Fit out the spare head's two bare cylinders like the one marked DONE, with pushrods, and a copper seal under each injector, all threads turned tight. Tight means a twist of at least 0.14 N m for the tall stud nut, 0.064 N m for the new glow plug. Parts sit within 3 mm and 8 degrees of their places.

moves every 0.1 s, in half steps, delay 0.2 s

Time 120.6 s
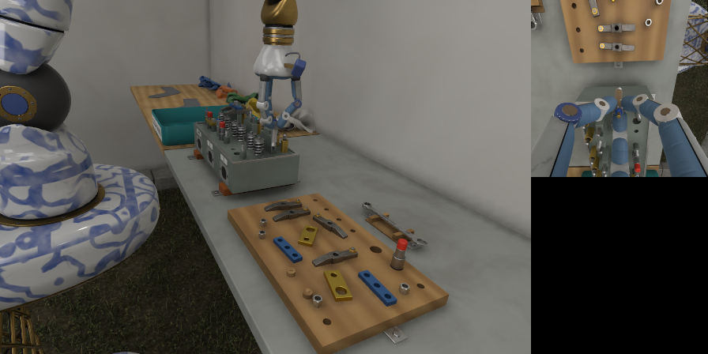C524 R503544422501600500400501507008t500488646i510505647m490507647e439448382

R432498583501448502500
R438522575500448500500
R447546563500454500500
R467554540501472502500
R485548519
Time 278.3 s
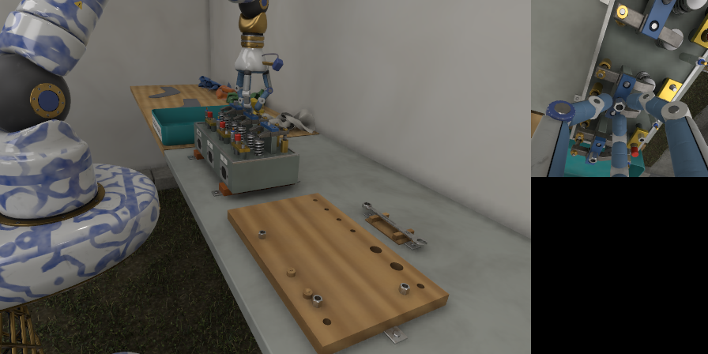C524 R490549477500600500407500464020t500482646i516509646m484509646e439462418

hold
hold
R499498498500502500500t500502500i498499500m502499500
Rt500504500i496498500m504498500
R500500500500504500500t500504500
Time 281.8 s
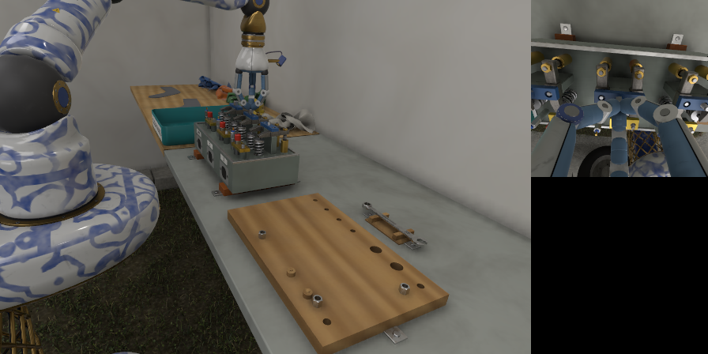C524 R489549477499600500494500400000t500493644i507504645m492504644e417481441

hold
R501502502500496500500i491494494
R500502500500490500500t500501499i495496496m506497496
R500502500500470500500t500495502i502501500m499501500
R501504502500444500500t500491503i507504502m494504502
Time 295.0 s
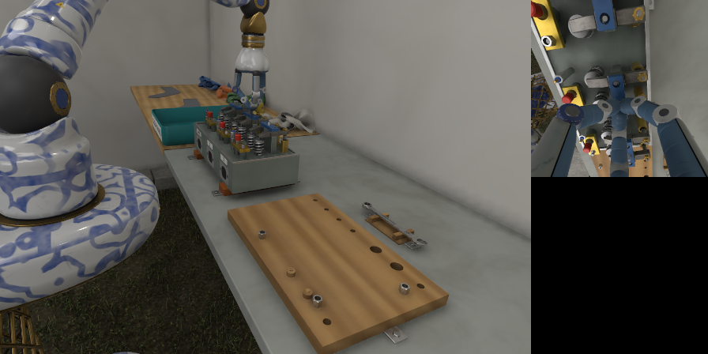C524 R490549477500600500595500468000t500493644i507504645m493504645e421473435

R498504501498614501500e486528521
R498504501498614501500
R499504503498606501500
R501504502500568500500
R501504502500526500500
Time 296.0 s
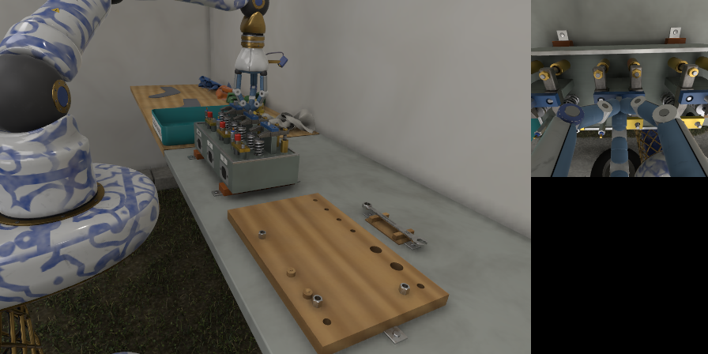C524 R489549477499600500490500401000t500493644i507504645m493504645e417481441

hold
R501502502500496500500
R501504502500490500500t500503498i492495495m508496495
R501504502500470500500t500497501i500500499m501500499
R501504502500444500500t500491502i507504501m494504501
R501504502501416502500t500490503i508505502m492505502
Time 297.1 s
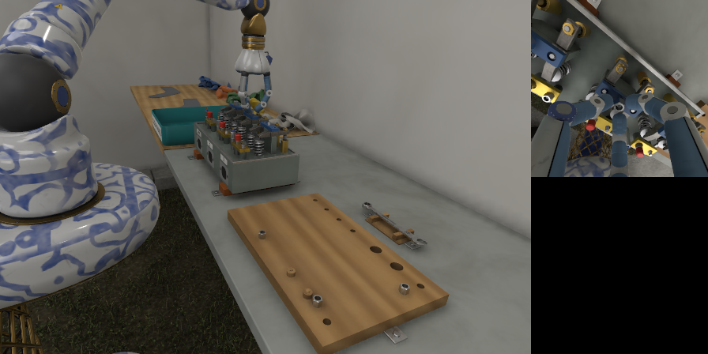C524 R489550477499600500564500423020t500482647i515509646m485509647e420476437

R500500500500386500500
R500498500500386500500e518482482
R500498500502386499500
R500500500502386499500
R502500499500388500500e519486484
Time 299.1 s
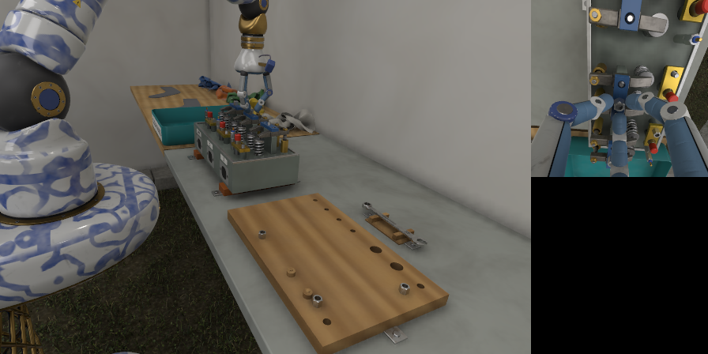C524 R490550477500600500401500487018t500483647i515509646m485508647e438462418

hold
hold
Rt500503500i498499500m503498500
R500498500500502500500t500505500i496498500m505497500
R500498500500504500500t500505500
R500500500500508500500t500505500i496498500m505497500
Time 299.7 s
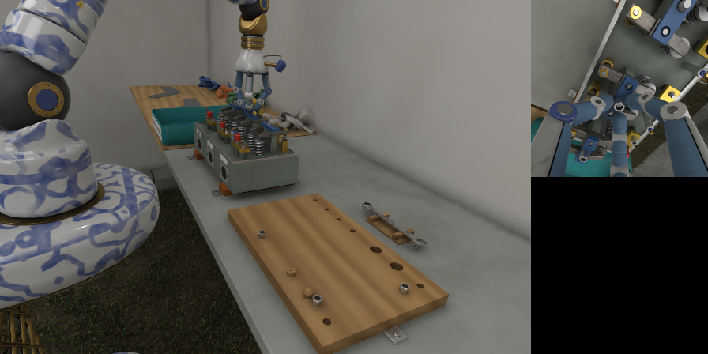C524 R490550477500600500409500458017t500483647i515508646m486508647e440462417

R500500500500528500500t500500499i496497500m501499499
R499500498500552500500t500502499i499500500m502499499e487502509
R499502498500580500500t500511494i488493492m514491491
R500502500500600500500t500520489i478488484m525485482
R500500500500610500500t500527483i470483475m532481472
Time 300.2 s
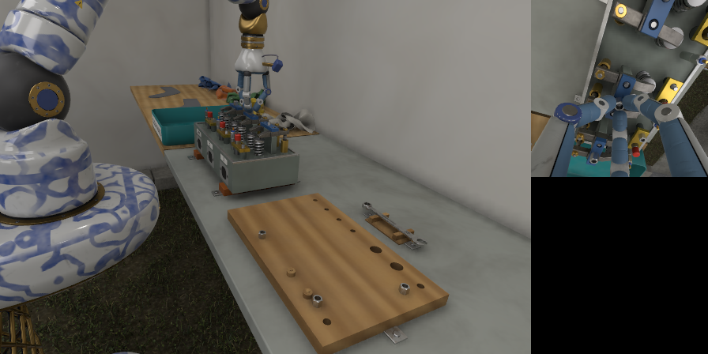C524 R490550477500600500403500478010t500487647i511506647m489507648e439462418

R502504499498612501500t500519488i476486480m526485478e479510520
R502504499498614501500i475486480m527485478
R502504499498614501500t500520487i475485479m528484477
R501504497498614501500t500520486i474485477m528484475
R501504497498614501500
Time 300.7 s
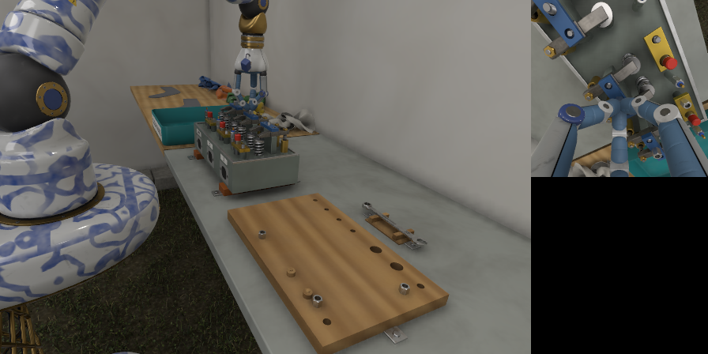C524 R489549477500600500427500568000t500493644i507504644m493504645e434463422

R499504498498614501500e478512523
R499504498498612501500
R499504498498614501500
R499504498498614501500
R499504498498614501500e480518522
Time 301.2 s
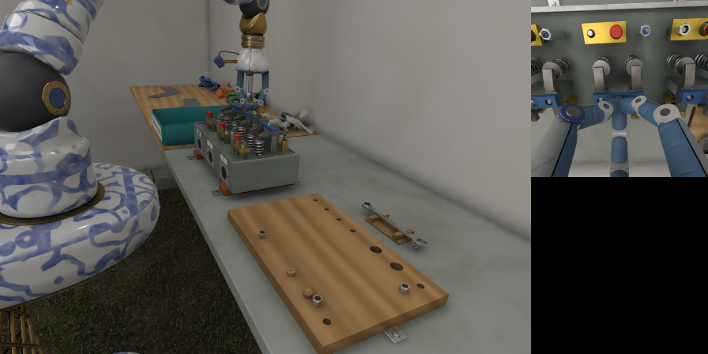C524 R490549477500600500521500598000t500493644i507504645m493504645e429466426

R499504498498612501500
R499504498498612501500
R499504498498614501500e480520522
R499504498500614500500
R497504499500612500500
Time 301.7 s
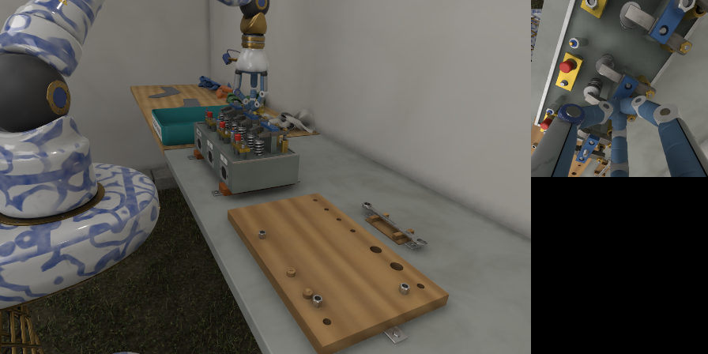C524 R490550477499600500595501531000t500493644i507504645m493504645e425470431

R498504501498612501500e484524522
R498504501498606501500
R498504501498568501500
R500504500500526500500
hold
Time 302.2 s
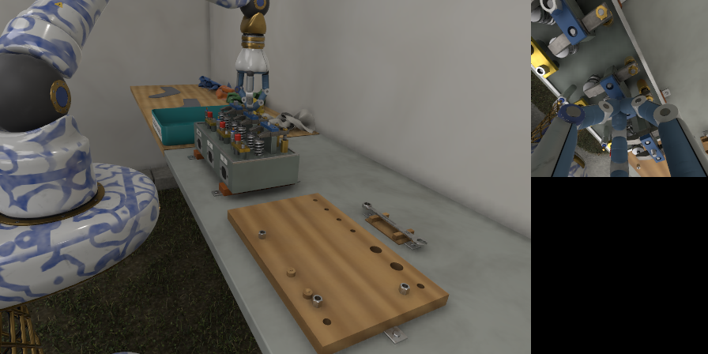C524 R489550477499600500577500436000t500493644i507504645m493504645e420475436

hold
R500502500500526500500
R500502500500552500500
R500502500498566501500e492520515
R501502502498564501500
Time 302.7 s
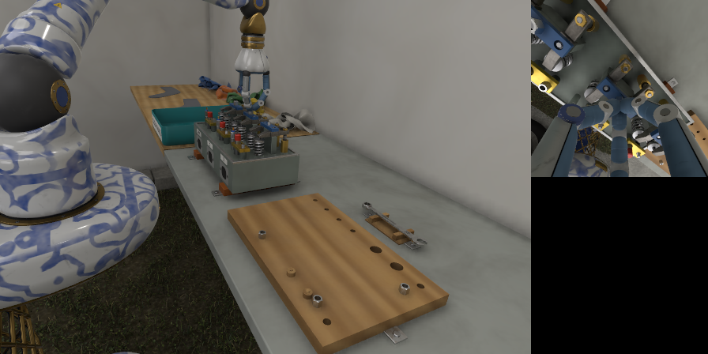C524 R489550477500600500564500423000t500493644i507504645m493504645e419476437

R501502502500540500500
hold
R501502502500502500500
hold
hold
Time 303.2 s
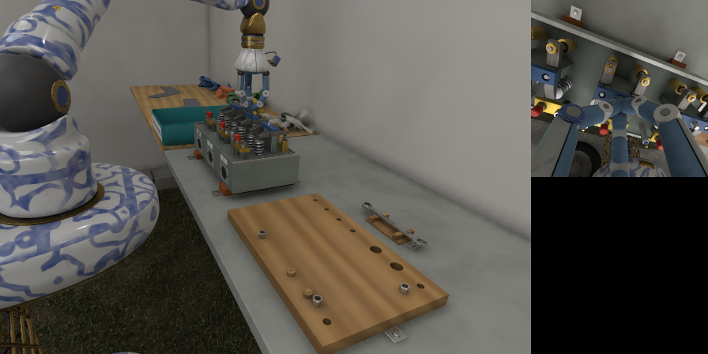C524 R489550477499600500527500404000t500493644i507504645m493504645e418479439

R501502502500518500500
R501502502500538500500
R501502502500548500500
R500502500500546500500
R501502502500528500500
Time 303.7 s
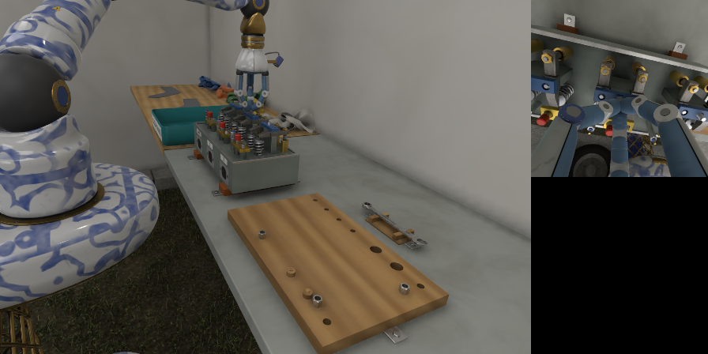C524 R489550477499600500509500400000t500493644i507504645m493504645e418479440

hold
R501502502500502500500
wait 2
Ri474485477
Rt500513491i481489485m520488484
Rt500499498i496498496m504497495
R500496500t500488502i508505501m491505501
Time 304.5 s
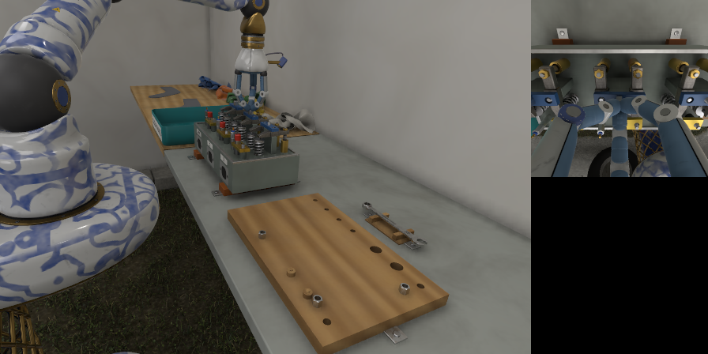C524 R489550477499600499492499400000t500493644i508504645m493504645e417480441

R502472499t500487503i510506503m489506502e500496496
R503448492502496499500i511507503m488507503e501484488
R504452460500474500500i506503502m494503502e496466475
R509468421500448500500t500499500i501501500m498501500e494448463
R510496402501430502500e494446458
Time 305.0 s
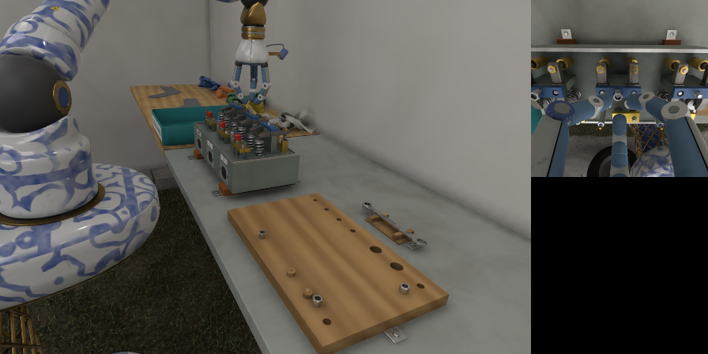C524 R490543475500600500495500400023t500481647i517510647m483510647e417479439

R511520395500422500500m501500500
R511534395500418500500
R510536393500418500500
R512538392497418499500
R511536395499418498500
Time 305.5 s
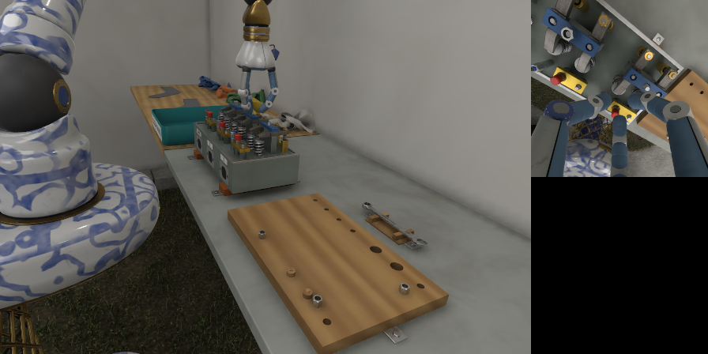C524 R493545449499600501557501418023t500481646i517510646m483510647e417465428

R512536397499418498500e530468449
R511536395500418500500e532472449
R509536396498418501500e537476449
R511536395499418498500e538478448
R512536397499418498500
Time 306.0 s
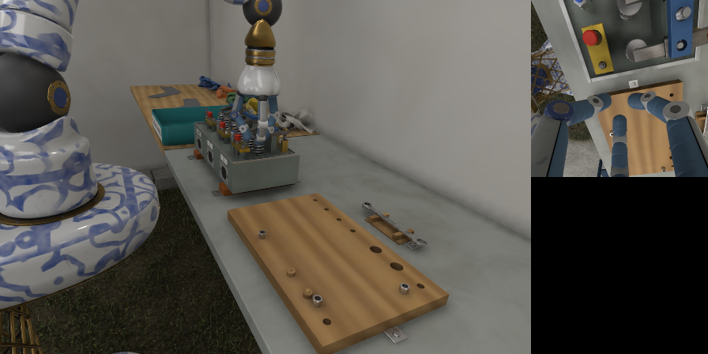C524 R496555422499600501598501479023t500480646i517510646m483510647e424455413

R512534397499418498500
R510536398500418500500
R510540398500418500500
R510552407499418498500
R509562421499424498500
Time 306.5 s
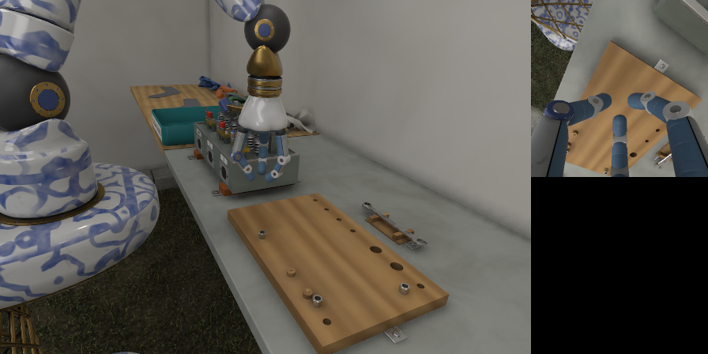C524 R499565394499600501586500551023t500480646i517510646m483510647e435451400

R504562446498450501500
R501550472498478501500e543522505
R500528491e521514509
R499510498
hold
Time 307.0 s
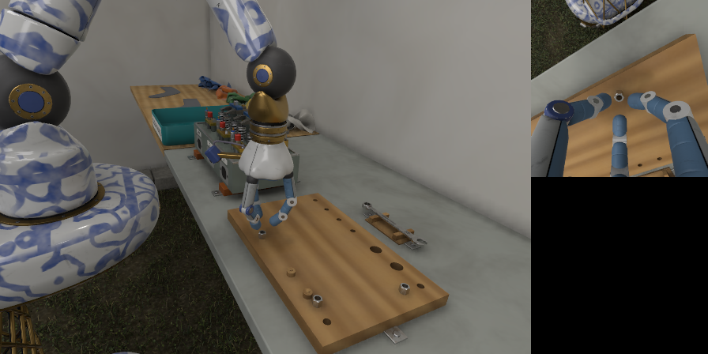C524 R500580379499600500555500584023t500480646i517510646m483510647e450455394

hold
R501510502499500498500
R501522502
R500524500501500497500
R500518500
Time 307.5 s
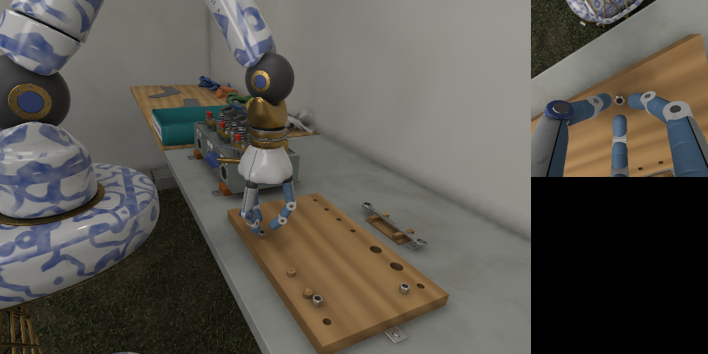C524 R500582379500600500555500584023t500480646i517510646m483510647e451456395

R500510500
R502506499
hold
R500500500
hold
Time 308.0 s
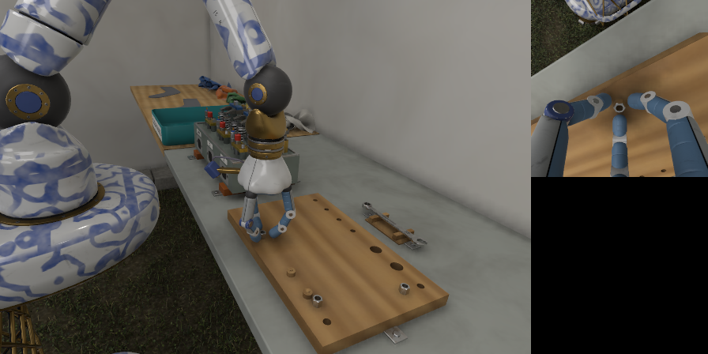C524 R501586379501600500555499584023t500480646i517510646m483510647e454457395

hold
Rt500502500i498498500m503498500
Rt500504500i496497500m505497500
Rt500504500
Rt500504500i496498500m505497500
Rt500504500i496498500m505497500
Rt500504500i496498500m505497500
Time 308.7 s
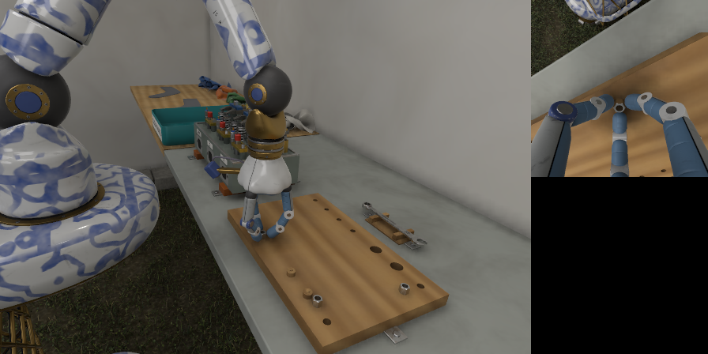C524 R501586379501600500555499584015t500484646i514508647m487508647e454457395

Ri496497500m503498499
Rt500503498i496497497m505497496
Rt500506496i491495494m510494493
Rt500510495i487493492m513492492
Ri488494493
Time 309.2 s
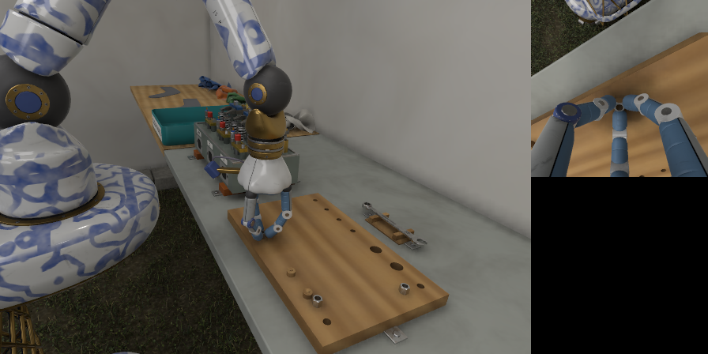C524 R501585379501600500555499584009t500486647i511506647m490506647e454457395

hold
hold
R499472503
R497446508500496500500
R492432524500472500500
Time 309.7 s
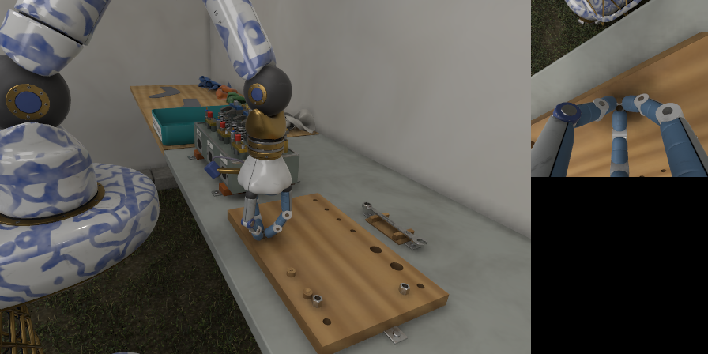C524 R501585379501600500555499584008t500487646i511506646m491506646e454457395

R488436538498444501500
R484444551498426501500
R480456562500420500500
R479464567500420500500e460484489
R478472570500420500500
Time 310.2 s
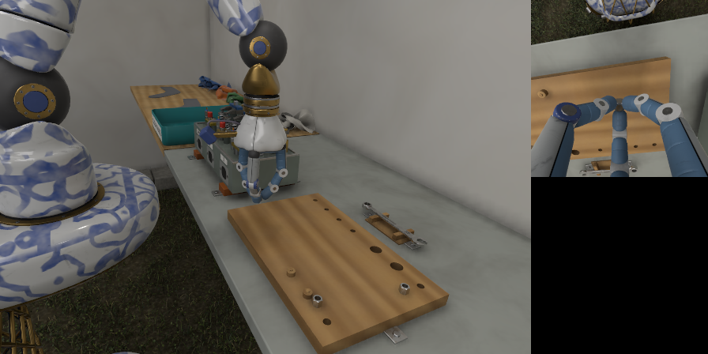C524 R498569389501600500516500599008t500487646i511506646m491506646e440450391

R479474572500420500500
R478476570501420502500
R478476570501422502500
R479476572500422500500
R477476573500420500500
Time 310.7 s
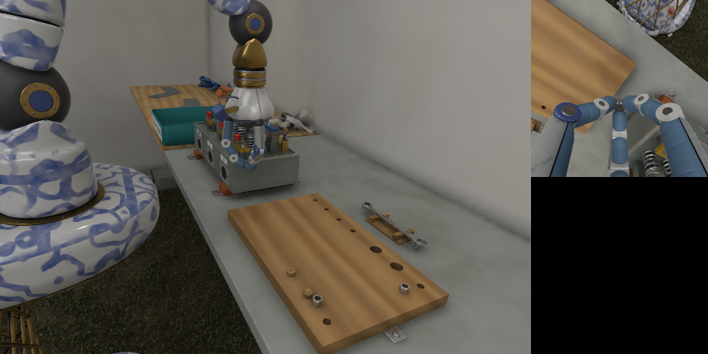C524 R492562407501600500445500584008t500487646i511506646m491506646e432446388

R479476572500420500500
R478476570500422500500
R478476570500422500500
R477474573501420502500
R479474572501420502500
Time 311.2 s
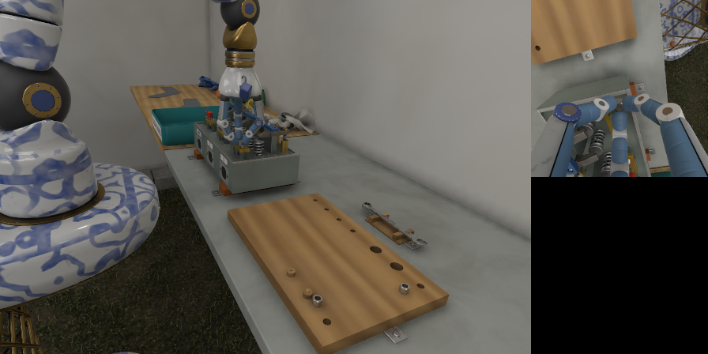C524 R486555426501600500403501526008t500487646i511506646m491506646e429446389

R479476572500422500500
R478476570500422500500e496506522
R477480573500420500500
R478488570500422500500e513510520
R482504557501436502500e542510503
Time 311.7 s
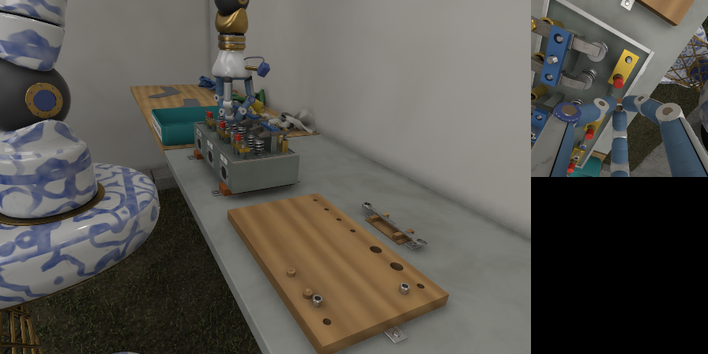C524 R480549445501600499411501455008t500487646i511506646m491506646e429447393

R486518543501448502500e564514489
R492522536503456501500e573518484
R492528529502468499500e559520492
R493540522502484499500
R495536512
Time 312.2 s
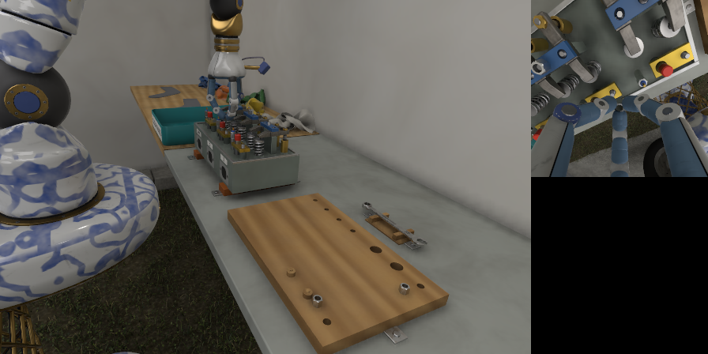C524 R476551458501600500445500416008t500487646i511506646m491506646e441451394

R497518504t500509495m511493493
hold
hold
hold
R497504499501500502500
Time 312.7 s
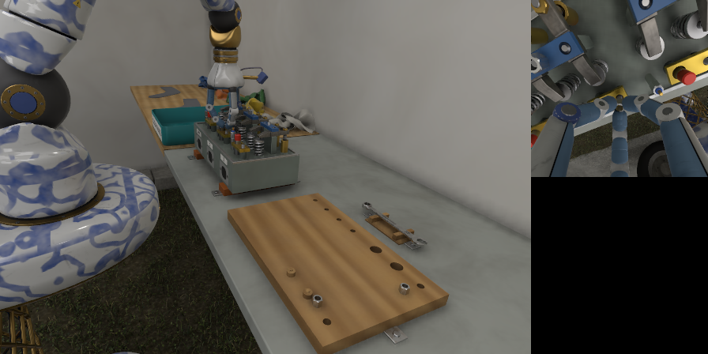C524 R475557460501600500449501414008t500488646i511506646m491506646e446453396

R497506499e511502494
R498508501501500502500e515504494
R500508500e513504495
R502506499
R502504499500504500500
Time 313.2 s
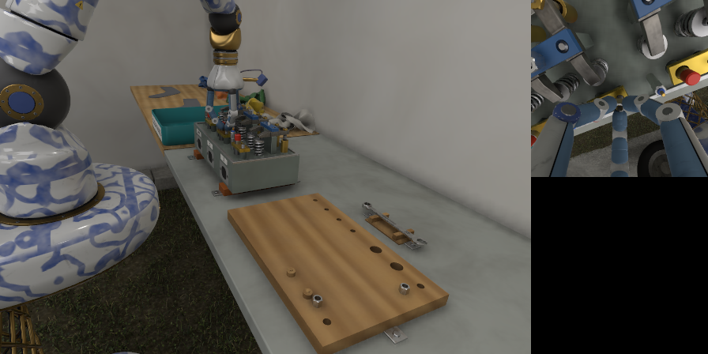C524 R475559461500600501449501414008t500488646i511506646m491506646e448454395

R502502499500518500500
R502500499500534500500
R502500499500552500500
R502500499500566500500
R500500500500572500500
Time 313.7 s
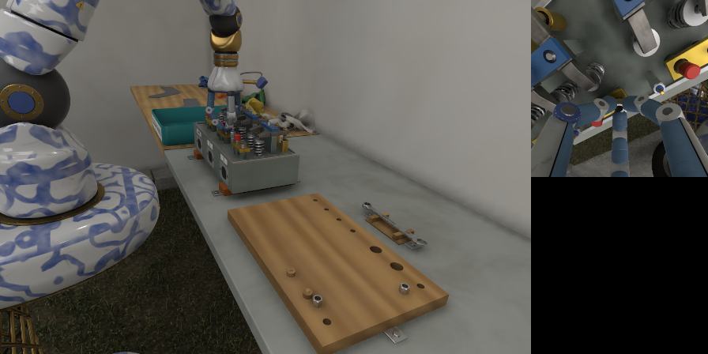C524 R475559460500600501435501424008t500488646i511506646m490506646e448454396

R500500500500570500500
R502500499500544500500
R502500499500516500500
hold
hold
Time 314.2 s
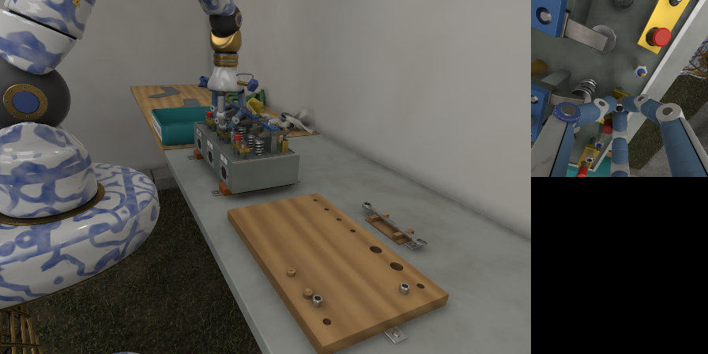C524 R475559460500600501406500466008t500488646i511506646m490506646e445453397

Rt500506497i492495496m509494496
R500498500500496500500t500502499i497498499m503498499
R500494500500488500500t500499500i501500500m499500500
R502490499500478500500t500499500i501501500m499501500
R502486499500466500500t500498499i502501499m499501499
R500486500500462500500t500497500m499501499
